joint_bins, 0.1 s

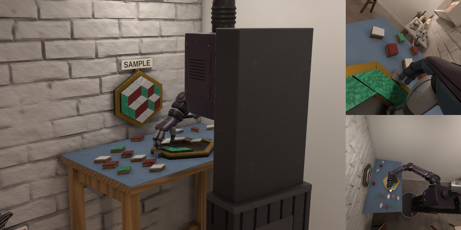R joints 67 36 -91 68 127 -58 -88, 498 -93 33, -2 14 -99, -16 98 14, 49, tips 12 9 105, 20 70 106, 5 69 105, -9 34 55, -18 33 50. Torso joints 730. Base. Camera -828 720 494, 82 -53 -21, -54 -84 0

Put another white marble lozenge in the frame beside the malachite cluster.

133 134 127 141 124 134 143 153 128 128 128 128 128 128 128 128 128 128 128 128 128 128 128 128 128 128 128
